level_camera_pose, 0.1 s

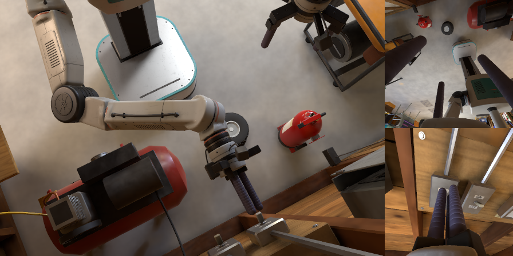R 151 816 3, 45 0 -89, -45 -87 -23, 10. L 230 709 385, 0 100 0, -89 0 -46, 116. Camera 2122, 2 97 23, 100 -2 0
R538704251545500411455413477010 L557677346500600500411500454116

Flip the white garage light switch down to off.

R541704247545500411455413478010 L558677346
